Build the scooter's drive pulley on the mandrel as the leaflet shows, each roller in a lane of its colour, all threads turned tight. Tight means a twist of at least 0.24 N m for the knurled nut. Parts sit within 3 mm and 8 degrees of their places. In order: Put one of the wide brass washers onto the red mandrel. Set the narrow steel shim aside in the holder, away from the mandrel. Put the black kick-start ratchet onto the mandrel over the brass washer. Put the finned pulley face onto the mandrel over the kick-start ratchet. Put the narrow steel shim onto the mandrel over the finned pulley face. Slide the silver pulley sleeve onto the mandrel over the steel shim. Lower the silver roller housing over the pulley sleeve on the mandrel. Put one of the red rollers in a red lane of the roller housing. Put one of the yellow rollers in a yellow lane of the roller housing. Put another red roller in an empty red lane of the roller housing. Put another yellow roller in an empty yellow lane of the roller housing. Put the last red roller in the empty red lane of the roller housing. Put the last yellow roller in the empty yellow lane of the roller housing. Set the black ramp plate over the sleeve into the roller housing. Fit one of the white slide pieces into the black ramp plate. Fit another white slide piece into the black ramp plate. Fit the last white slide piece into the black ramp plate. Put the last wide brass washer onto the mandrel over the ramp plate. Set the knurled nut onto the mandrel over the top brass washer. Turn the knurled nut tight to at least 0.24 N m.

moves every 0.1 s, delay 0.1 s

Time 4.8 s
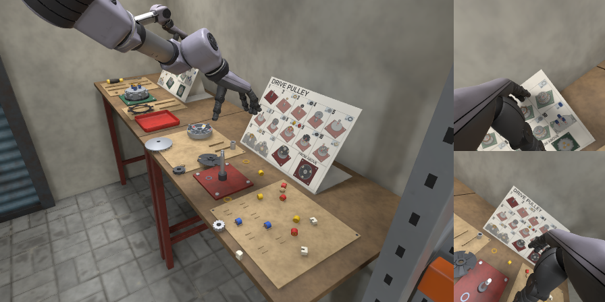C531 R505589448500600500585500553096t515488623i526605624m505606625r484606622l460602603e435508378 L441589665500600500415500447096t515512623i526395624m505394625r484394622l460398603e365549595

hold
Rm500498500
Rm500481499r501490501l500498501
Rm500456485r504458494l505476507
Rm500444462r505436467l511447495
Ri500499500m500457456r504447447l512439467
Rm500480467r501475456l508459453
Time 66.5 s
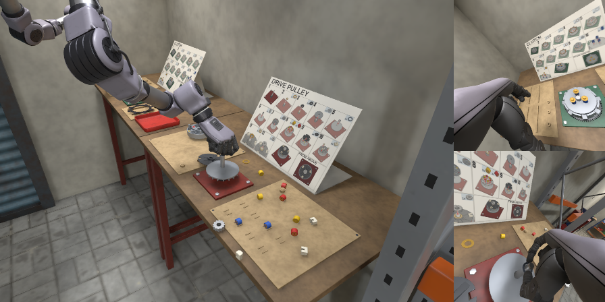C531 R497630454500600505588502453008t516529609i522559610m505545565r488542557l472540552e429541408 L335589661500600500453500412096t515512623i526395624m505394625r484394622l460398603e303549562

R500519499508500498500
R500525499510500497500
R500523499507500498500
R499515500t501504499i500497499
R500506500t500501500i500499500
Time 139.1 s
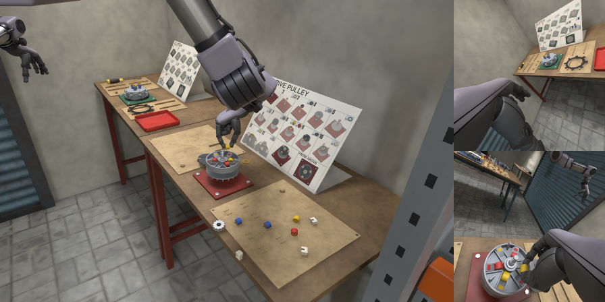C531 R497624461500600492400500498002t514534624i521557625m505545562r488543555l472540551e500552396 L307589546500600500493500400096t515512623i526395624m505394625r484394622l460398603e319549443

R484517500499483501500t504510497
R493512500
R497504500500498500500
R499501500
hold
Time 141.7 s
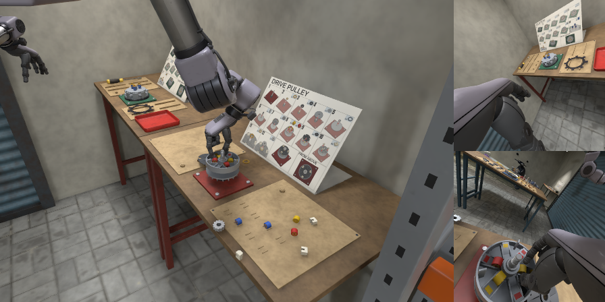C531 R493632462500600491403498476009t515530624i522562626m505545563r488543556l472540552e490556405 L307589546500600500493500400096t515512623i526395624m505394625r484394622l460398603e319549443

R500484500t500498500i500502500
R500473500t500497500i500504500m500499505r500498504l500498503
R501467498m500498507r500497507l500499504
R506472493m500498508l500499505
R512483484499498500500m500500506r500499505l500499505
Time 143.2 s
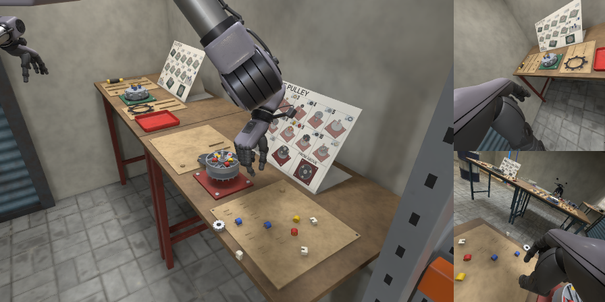C531 R525623418517597484427502432013t515527624i522566626m505543574r489540566l473538559e510542375 L307589546500600500493500400096t515512623i526395624m505394625r484394622l460398603e319549443

R533519454497481493500
R531523455498482494500
R527528461499485495500
R524531466499489496500
R514528480500494497500
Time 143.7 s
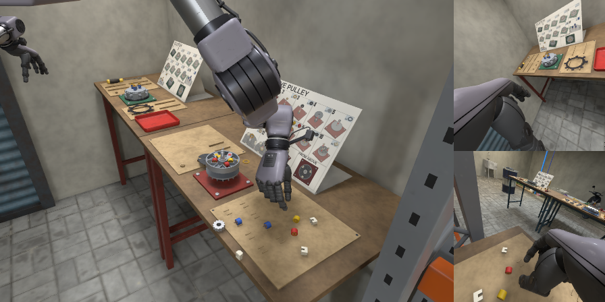C531 R541635395530595488450504413013t515527624i522566626m505543574r489540566l473538559e505543368 L307589546500600500493500400096t515512623i526395624m505394625r484394622l460398603e319549443

R507521491
R501512498
R499504500500500500500
hold
hold
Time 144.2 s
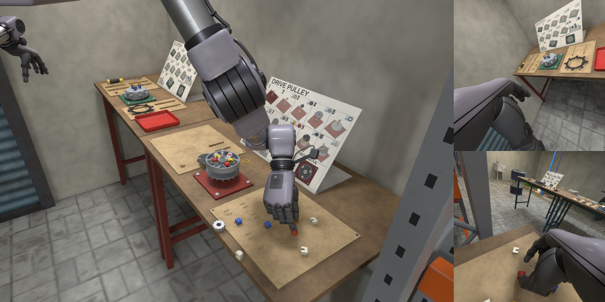C531 R544642391532594488454505412013t515527624i522566626m505543574r489540566l473538559e503546370 L307589546500600500493500400096t515512623i526395624m505394625r484394622l460398603e319549443

hold
hold
R501507501
R501513501
R500515501
R500513500
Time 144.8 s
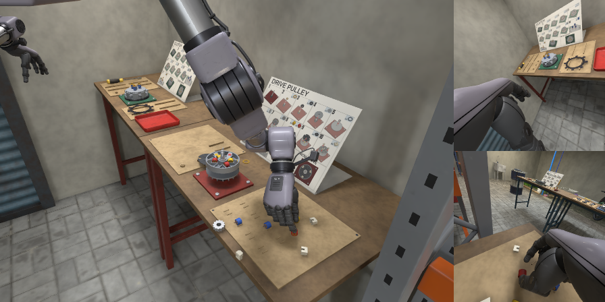C531 R544645391532594489454505412013t515527624i522566626m505543574r489540566l473538559e500549373 L307589546500600500493500400096t515512623i526395624m505394625r484394622l460398603e319549443

R500510500
R500507501
R500504500
hold
hold
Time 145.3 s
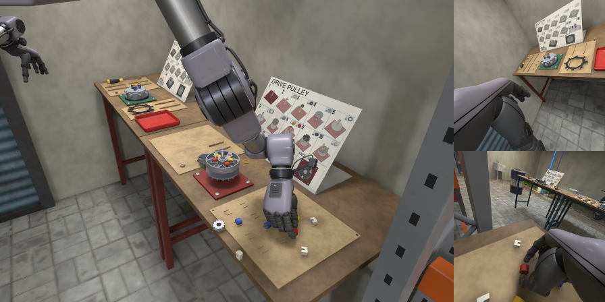C531 R544649391532594488454505412013t515527624i522566626m505543574r489540566l473538559e498551376 L307589546500600500493500400096t515512623i526395624m505394625r484394622l460398603e319549443

Rt500501500i500498500
Rt500504500i500495500
hold
Rt500504500i500495500
Rt500503500i500495500
Rt500503500i500495500
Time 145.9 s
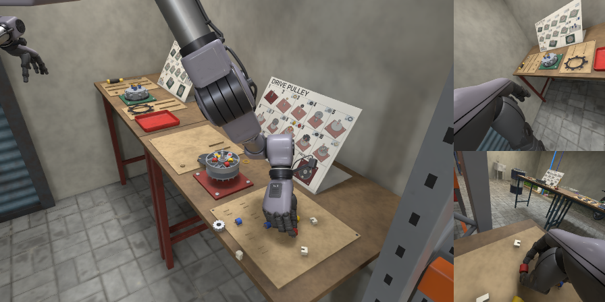C531 R544649391532594489454505412005t515531624i522560626m505543574r489540566l473538559e498550376 L307589546500600500493500400096t515512623i526395624m505394625r484394622l460398603e319549443

Rt500503500i500494500
Rt499500500i500498499
Rt500504499i499494498m500500499r500500499
Rt501509497i499491496m500500497r500500497l500500498
Rt502512497i499490496
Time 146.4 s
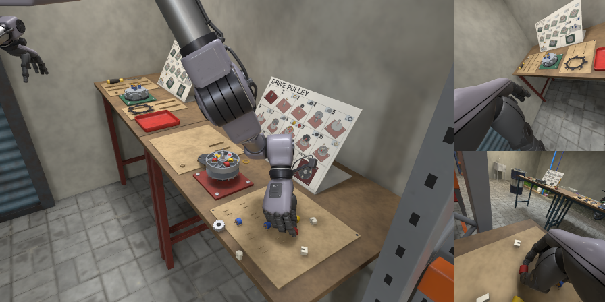C531 R544649391532594489454505412003t515532624i521556625m505543573r489540565l473538559e499550376 L307589546500600500493500400096t515512623i526395624m505394625r484394622l460398603e319549443

R500498500t502511497m500500497r500500497l500500497
R500496500t502512497i499489496m500500497r500500497
R501492500t502511497m500500497l500500498
R501490500m500500497r500500497l500500498
R501488500
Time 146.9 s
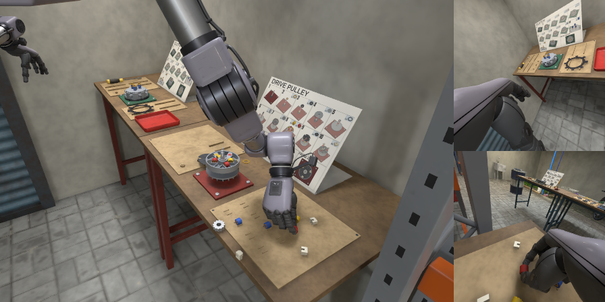C531 R544646391532594489454505412002t514533624i521556626m505544568r489540561l473538555e500549374 L307589546500600500493500400096t515512623i526395624m505394625r484394622l460398603e319549443

R500489500m500500497r500501497l500501498
R500493500
R500497500m500500497r500501498l500501498
hold
Rt503511497m500501498r500501498l500501498
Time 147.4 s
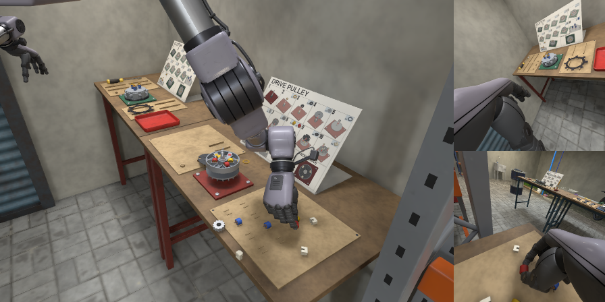C531 R544643391532594489454505412002t514533624i521556626m505544565r488541557l473539553e502547371 L307589546500600500493500400096t515512623i526395624m505394625r484394622l460398603e319549443

R499499500
R497494503500501500500
R494487509500503500500
R489479521501512502500
R482474533502522505500
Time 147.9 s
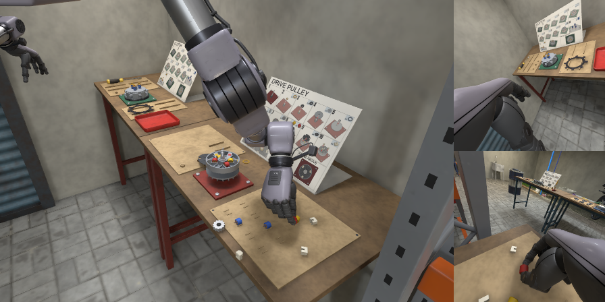C531 R541638395530594487447505415003t515533624i521556626m505545563r488542556l472539551e504545370 L307589546500600500493500400096t515512623i526395624m505394625r484394622l460398603e319549443

R478473542504533508500
R475476545506542510500
R473479547507547511500
R472481549509548510500
R471484548510547508500
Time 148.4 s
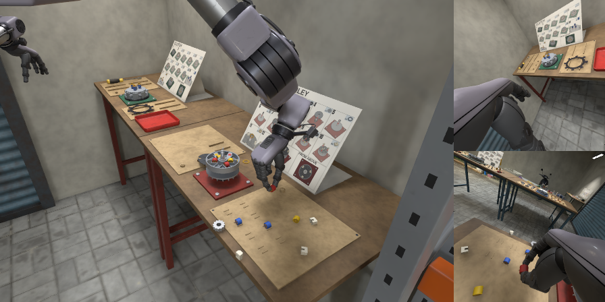C531 R528627418506599485405501470003t515533624i521556626m505545563r488542556l472539551e520534377 L307589546500600500493500400096t515512623i526395624m505394625r484394622l460398603e319549443

R470486548511548506500
R469488548513548504500
R469490548513548502500
R468493547513547500500
R468494546512543498500
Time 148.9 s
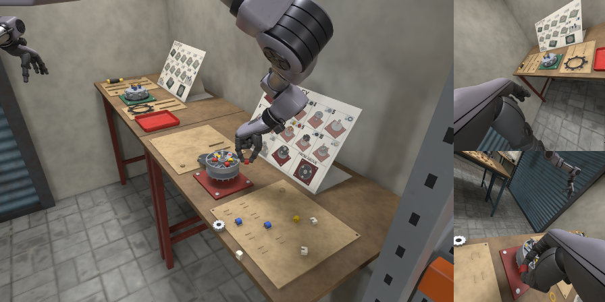C531 R512621443497600505413495549003t515533624i521556626m505545563r488542556l472539551e526524369 L308589546500600500493500400096t515512623i526395624m505394625r484394622l460398603e319549443

R469494544510534498500
R472495542508523499500
R482505531505512499500
R491516516502505499500
R497522505
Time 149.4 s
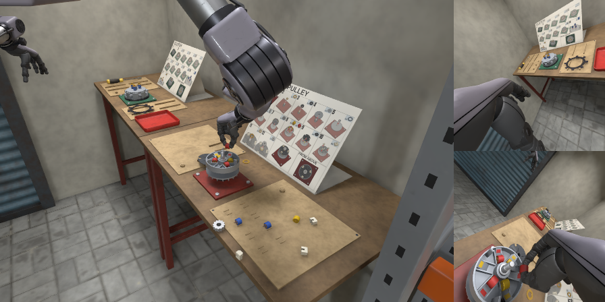C531 R501623461503599515436491576003t515533624i521556626m505545563r488542556l472539551e508540365 L307589546500600500493500400096t515512623i526395624m505394625r484394622l460398603e319549443

R499520501
R500513500
hold
hold
hold
R500502500500500499500
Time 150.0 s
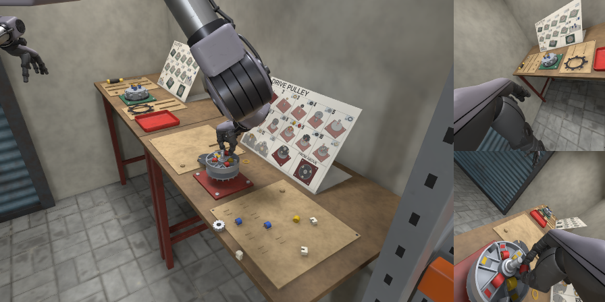C531 R501628461504599515436491576003t515533624i521556626m505545563r488542556l472539551e504544367 L307589546500600500493500400096t515512623i526395624m505394625r484394622l460398603e319549443

R500504501499500499500
R499505501
R500504501
R500504500
R500503500500499499500
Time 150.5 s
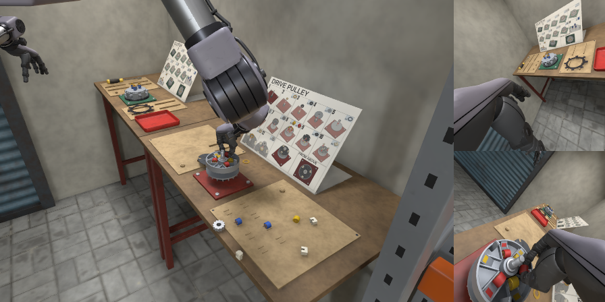C531 R501630461504599514436492576003t515533624i521556626m505545563r488542556l472539551e503545368 L307589546500600500493500400096t515512623i526395624m505394625r484394622l460398603e319549443

R500503500
R500503500500498500500t503509498i499492497m500500499l500501500
Rt501503499i500497499m500500499
Rt500499500i500501500m500500501l500499500
Rm500500501l500499500
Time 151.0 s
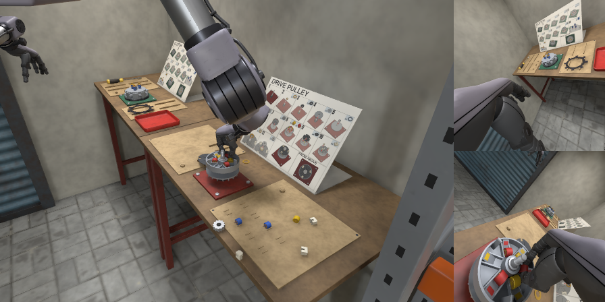C531 R501631461505599515434492575004t515533624i521557626m505545563r488542556l472540551e502546369 L307589546500600500493500400096t515512623i526395624m505394625r484394622l460398603e319549443

Rt500499500i500501500
Rt500499500
Rt500497500i500503500
Rt500497500
hold
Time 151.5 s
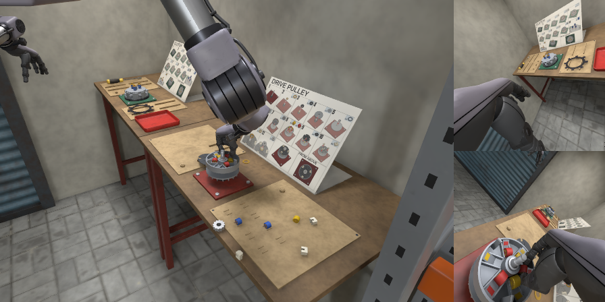C531 R501631461505599515434492575008t515530624i522560626m505545564r488542556l472539551e502546369 L307589546500600500493500400096t515512623i526395624m505394625r484394622l460398603e319549443

hold
hold
hold
hold
hold
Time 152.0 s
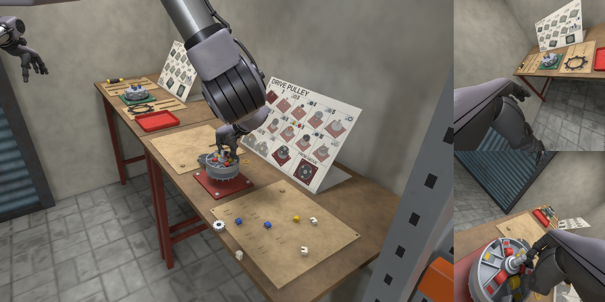C531 R501631461505599514434492575010t515529624i522561626m505545564r488542556l472539551e502546369 L307589546500600500493500400096t515512623i526395624m505394625r484394622l460398603e319549443

hold
hold
R500493500
R500485500t500499500i500501500
R503481497t500497500i500505500m500499504r500499504l500499504
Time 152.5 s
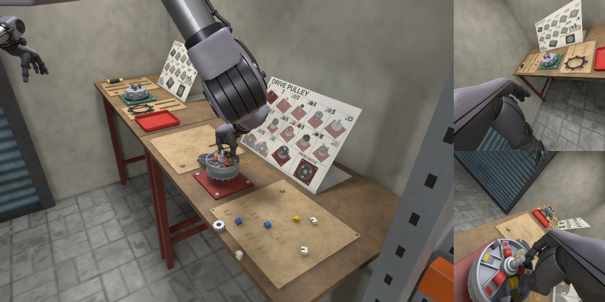C531 R501629461504599514434492575010t515528624i522561626m505545564r488542556l472539551e504544368 L307589546500600500493500400096t515512623i526395624m505394625r484394622l460398603e319549443

R507482492500502499500t500498500m500499507r500499505
R517490481501511497500t500499500m500499507r500500507l500498505
R526497471501520495500m500500506r500499506l500499505
R526501470502525494500m500500504r500499505
R522501476503527492500
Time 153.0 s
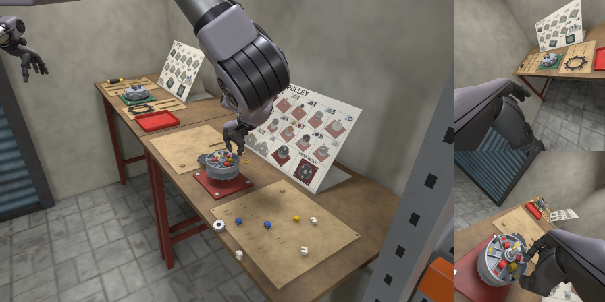C531 R511624451514598513453495588014t515527624i522566626m505543573r489541564l473537558e508535356 L308589546500600500493500400096t515512623i526395624m505394625r484394622l460398603e319549443

R517501481503526491500
R515501482502524491500m500500501
R516501482501523491500r500500501
R516503483501523491500
R518505479502526489500
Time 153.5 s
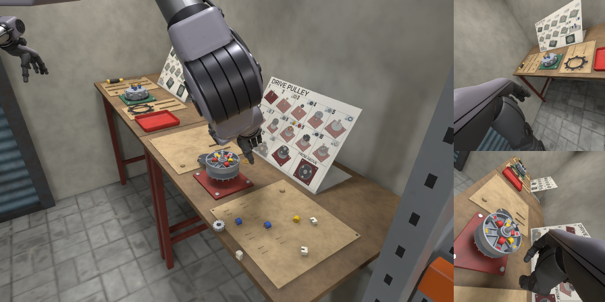C531 R519624442531595506489497599013t515527624i522566626m505543574r489540566l473537559e498536348 L307589546500600500493500400096t515512623i526395624m505394625r484394622l460398603e319549443

R522506475502529487500
R526507469503531485500
R531510463503532484500
R534515457503531484500
R534519455503527486500
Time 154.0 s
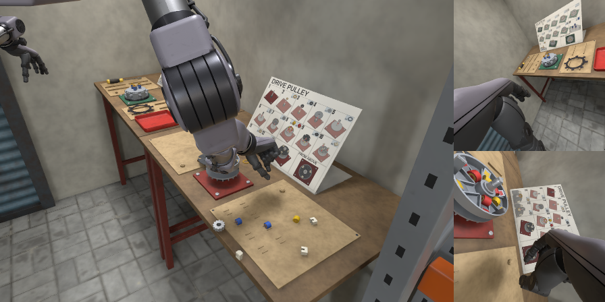C531 R533628425551585487539490591013t515527624i522566626m505543574r489540566l473537559e490539345 L307589546500600500493500400096t515512623i526395624m505394625r484394622l460398603e319549443

R533523456503522488500
R530525460501517491500
R524525468500511495500
R515521481500505498500
R507514491
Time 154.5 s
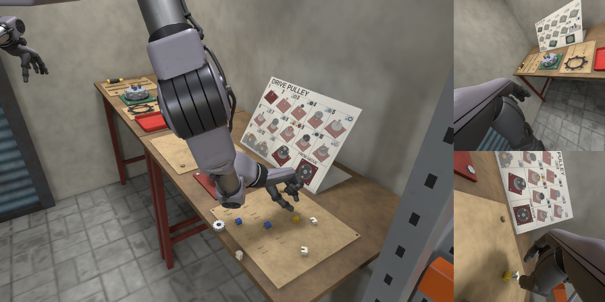C531 R548640404558576473563479575013t515527624i522566626m505543574r489540566l473537559e487544351 L307589546500600500493500400096t515512623i526395624m505394625r484394622l460398603e319549443

R502506497500501500500
hold
R500500500
hold
R500504501
R501510501
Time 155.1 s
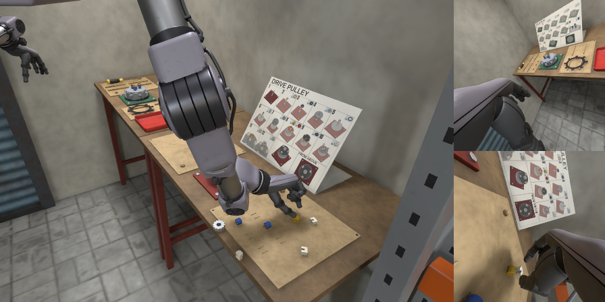C531 R548642403558576472564479574013t515527624i522566626m505543574r489540566l473537559e487546353 L307589546500600500493500400096t515512623i526395624m505394625r484394622l460398603e319549443

R501514501
R500514500
R500512500
R500509500
R500506500
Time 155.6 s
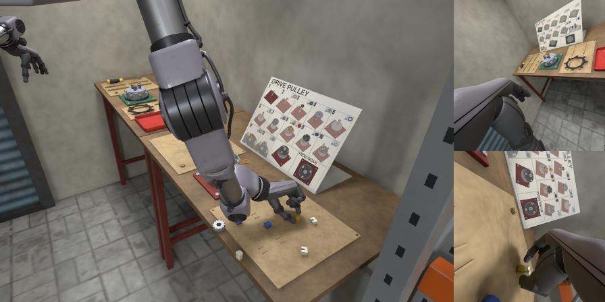C531 R549648404558576472564479574013t515527624i522566626m505543574r489540566l473537559e486549358 L307589546500600500493500400096t515512623i526395624m505394625r484394622l460398603e319549443

hold
hold
hold
Rt500503500i499495500
Rt500505500i499494500
Ri499494499
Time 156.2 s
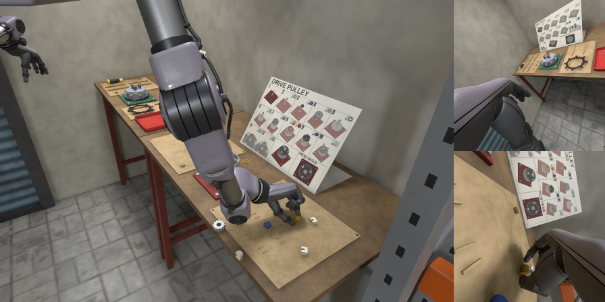C531 R548649404558577472564479574011t515528624i522564626m505543574r489540566l473537559e486549359 L307589546500600500493500400096t515512623i526395624m505394625r484394622l460398603e319549443

Rt500504500i499493499
Rt500504500i499494500
Rt500504500
Rt501502499i500499499
Rt501506498i499495497m500500498r500500498l500500499
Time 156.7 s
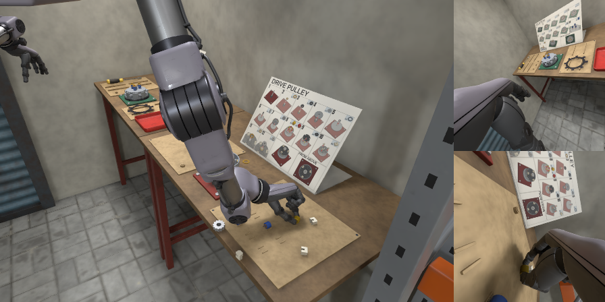C531 R549649404558576472564479574004t514532625i521557626m505543574r489540566l473537559e486549359 L307589546500600500493500400096t515512623i526395624m505394625r484394622l460398603e319549443

Rt502510496i499491495m500500497r500500497l500500497
Rt501510497i499490496m500500497
R500499500t501510497i499490496m500500497r500500497
R500497500m500500497r500500497l500500498
R500494500t502510498m500500497l500500498
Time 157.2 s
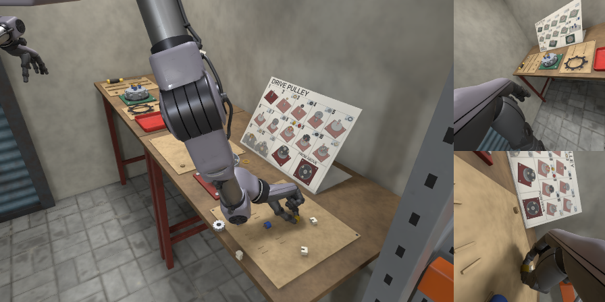C531 R548649404558577472564479574002t514534624i521557625m505543570r489540563l473537556e486549358 L307589546500600500493500400096t515512623i526395624m505394625r484394622l460398603e319549443

R500490500m500500497r500500497l500500498
R500488500m500500497l500501498
R500488500
R500491500t503510497m500500497r500501497l500501498
R500495500
